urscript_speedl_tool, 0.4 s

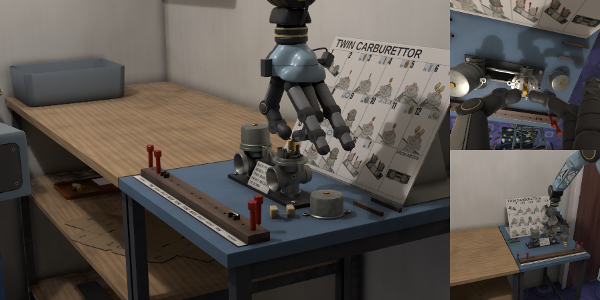R 115 315 1348, 0 100 0, 57 0 -82, 12, tips 0 -19 158, 30 117 164, 0 16 160, -30 120 161. Base. Camera 1232, -1 24 97, 100 3 0

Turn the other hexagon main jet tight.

speedl(in_tool([0.000, 0.000, 0.001, -0.01, 0.00, -1.89]), a=5)
rq_move(234)
set_thumb([0.000, 0.000, 0.000])
set_index([0.000, 0.013, -0.012])
set_middle([0.000, 0.000, 0.000])
set_ring([0.000, 0.008, -0.008])
set_base([0.000, 0.000, 0.000])
